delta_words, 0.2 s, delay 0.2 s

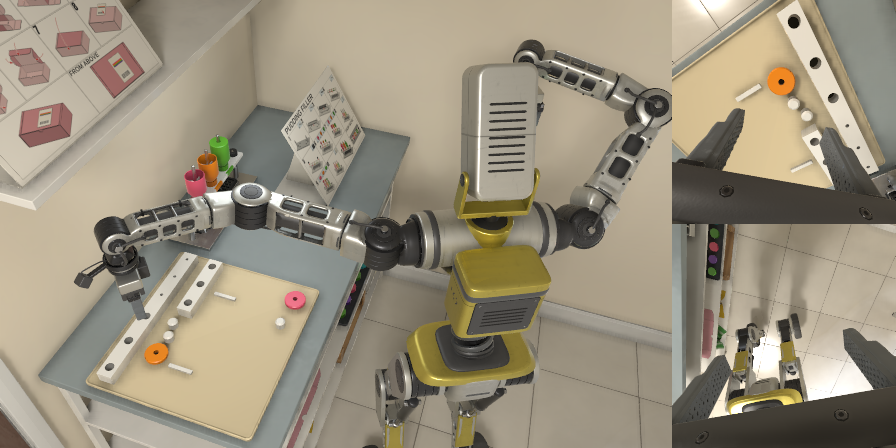R 458 835 1205, 0 100 0, 99 0 14, 110. L -428 1020 790, 0 100 0, -45 0 89, 74. Base. Camera 1250, 1 70 72, 100 -2 0

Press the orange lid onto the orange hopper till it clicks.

R right 0 L right 3 down 88 near 3 cw 3 B500500500
